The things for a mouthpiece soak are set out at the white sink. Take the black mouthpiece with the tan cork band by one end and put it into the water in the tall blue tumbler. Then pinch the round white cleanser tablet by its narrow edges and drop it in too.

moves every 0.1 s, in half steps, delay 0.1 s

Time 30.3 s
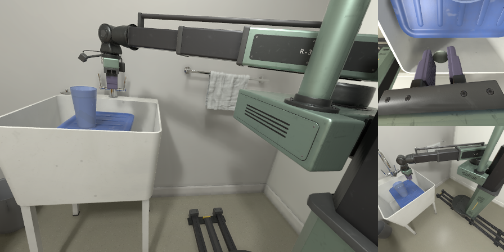C520 R423538426500600500463500593023e448489417

R420500503
R420500503
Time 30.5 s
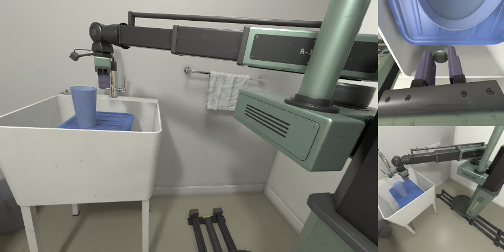C520 R415538426500600500463500593023e440489418

R424500501
R433500501
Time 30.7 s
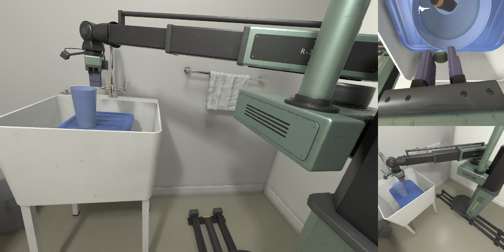C520 R406538427500600500463500593023e431489419

R449500502
R465500502
